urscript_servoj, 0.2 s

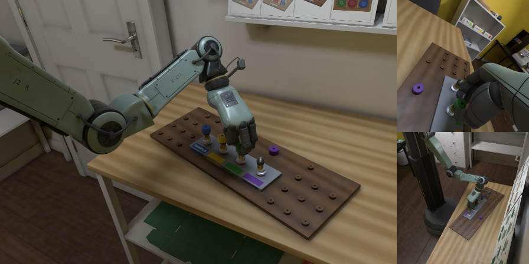R joints -9 27 76 -38 -113 98, 629 -39 890, 0 0 -100, -20 -98 0, 22, tips 18 34 149, 31 75 150, 8 75 149, -13 52 67. Torso joints 706. Base. Camera 142 -632 1473, 43 70 -57, 80 -58 -12
servoj([-0.1527, 0.4761, 1.3293, -0.6590, -1.9682, 1.7086])
rq_move(207)
set_thumb([0.018, 0.034, 0.149])
set_index([0.031, 0.075, 0.150])
set_middle([0.008, 0.075, 0.149])
set_ring([-0.013, 0.052, 0.067])
set_torso([0.706])
set_base([0.000, 0.000, 0.0000])

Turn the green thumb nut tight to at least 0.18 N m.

servoj([-0.1548, 0.4616, 1.3531, -0.6647, -1.9506, 1.6680])
rq_move(205)
set_thumb([0.019, 0.035, 0.148])
set_index([0.031, 0.076, 0.150])
set_middle([0.008, 0.076, 0.149])
